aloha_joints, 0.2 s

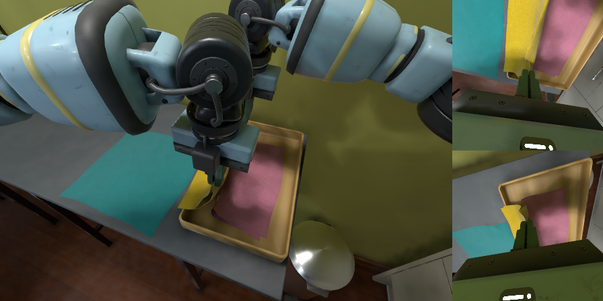R joints 127 16 -84 76 -87 96 -97, 586 -62 114, 1 3 -100, -39 -92 -3, 2. L joints 130 14 -85 107 -82 97 -109, 421 5 114, 1 4 -100, -38 -92 -4, 2. Torso joints 318. Base. Head -3 49. Camera 220 -4 416, 66 -3 -75, -5 -100 0
[2.260, 0.245, -1.477, 1.859, -1.437, 1.693, -1.906, 0.02, 2.221, 0.288, -1.469, 1.330, -1.525, 1.673, -1.693, 0.02, 0.318, 0.000, 0.000, 0.000, -0.049, 0.851]

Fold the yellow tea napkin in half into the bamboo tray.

[2.254, 0.206, -1.498, 1.842, -1.458, 1.690, -1.888, 0.05, 2.200, 0.334, -1.465, 1.378, -1.536, 1.640, -1.693, 0.00, 0.318, 0.000, 0.000, 0.000, -0.049, 0.851]
